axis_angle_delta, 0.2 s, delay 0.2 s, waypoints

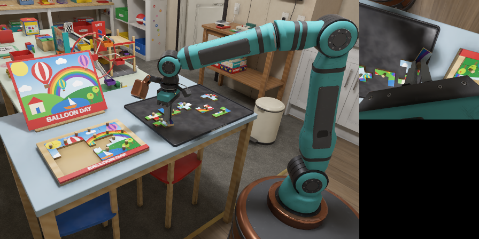R 291 571 862, 0 0 -100, -76 65 -1, 11. Camera -649 838 1422, 82 -28 -50, -29 -96 6

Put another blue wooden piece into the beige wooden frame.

position: -0.6 9.8 -0.1; rotation: 0.00 0.01 1.00 41.5; gripper: 0.0
